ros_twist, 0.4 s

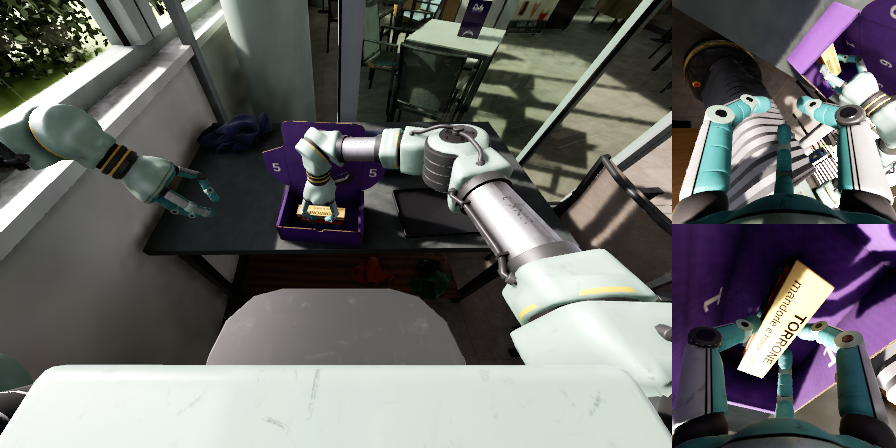R 528 46 849, 0 0 -100, -100 10 0, 42, tips 0 -37 147, 19 15 145, -21 15 145. L 432 301 1000, 4 -57 -82, 93 -28 24, 35, tips 0 25 147, 22 -13 146, -22 -13 147. Base. Camera 99 2 1401, 58 0 -82, 0 -100 0

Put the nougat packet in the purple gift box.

right_twist: {linear: {x: 0.000, y: 0.001, z: 0.000}, angular: {x: 0.00, y: 0.00, z: 0.00}}
right_gripper: {position: 0.055}
right_thumb: {thumb_x: 0.000, thumb_y: -0.020, thumb_z: 0.002}
right_index: {index_x: 0.023, index_y: 0.014, index_z: 0.003}
right_middle: {middle_x: -0.021, middle_y: 0.013, middle_z: 0.002}
left_twist: {linear: {x: 0.000, y: 0.001, z: 0.000}, angular: {x: 0.00, y: 0.00, z: 0.00}}
left_gripper: {position: 0.035}
left_thumb: {thumb_x: 0.000, thumb_y: 0.000, thumb_z: 0.000}
left_index: {index_x: 0.000, index_y: 0.000, index_z: 0.000}
left_middle: {middle_x: 0.000, middle_y: 0.000, middle_z: 0.000}
cmd_vel: {linear: {x: 0.000, y: 0.000}, angular: {z: 0.000}}
